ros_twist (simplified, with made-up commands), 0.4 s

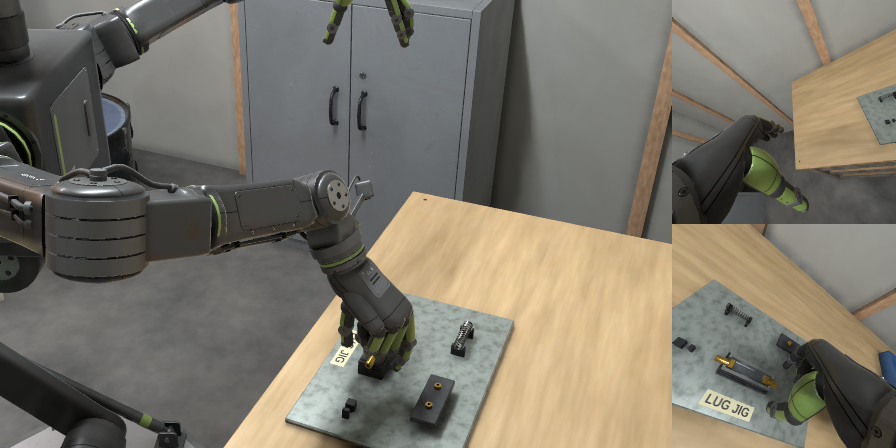R 533 -241 59, -13 7 -99, 88 -44 -15, 37, tips 15 11 124, 15 83 125, 7 44 67, -10 41 60, -22 40 54. L 517 167 344, 0 0 -100, -100 0 0, 96, tips 15 12 123, 21 -106 124, 4 -106 125, -13 -107 122, -28 -104 102. Camera 507 -1070 737, -2 86 -51, 100 3 1

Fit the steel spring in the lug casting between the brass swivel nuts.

right_twist: {linear: {x: 0.075, y: 0.056, z: 0.033}, angular: {x: 0.17, y: -0.31, z: -1.05}}
right_gripper: {position: 0.046}
right_thumb: {thumb_x: 0.000, thumb_y: 0.000, thumb_z: 0.000}
right_index: {index_x: 0.000, index_y: 0.000, index_z: 0.000}
right_middle: {middle_x: 0.002, middle_y: 0.000, middle_z: 0.005}
right_ring: {ring_x: 0.000, ring_y: 0.000, ring_z: 0.000}
right_little: {little_x: -0.002, little_y: 0.001, little_z: 0.002}
left_twist: {linear: {x: 0.000, y: 0.000, z: 0.000}, angular: {x: 0.00, y: 0.00, z: 0.00}}
left_gripper: {position: 0.096}
left_thumb: {thumb_x: 0.000, thumb_y: 0.000, thumb_z: 0.000}
left_index: {index_x: 0.000, index_y: 0.000, index_z: 0.000}
left_middle: {middle_x: 0.000, middle_y: 0.000, middle_z: 0.000}
left_ring: {ring_x: 0.000, ring_y: 0.000, ring_z: 0.000}
left_little: {little_x: 0.000, little_y: 0.000, little_z: 0.000}
